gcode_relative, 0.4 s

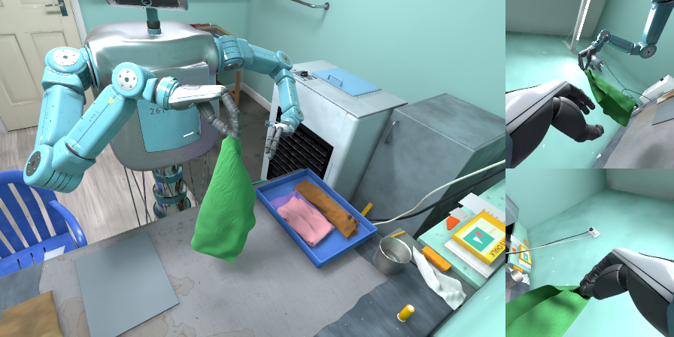R 508 12 488, 61 37 -70, 37 64 67, 0, tips 15 38 125, 21 48 125, 2 47 126. L 358 245 255, 50 -65 -57, -36 45 -82, 35, tips 15 -22 124, 21 -72 125, 4 -72 125. Base. Camera 945 -253 814, -62 46 -64, 53 84 9

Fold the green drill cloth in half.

T1 G91 G1 X0.5 Y-0.3 Z13.6 A-0.1 B0.3 C4.9 S0.0
T2 G91 G1 X7.5 Y-4.9 Z-2.4 A-8.9 B7.5 C-1.5 S36.0
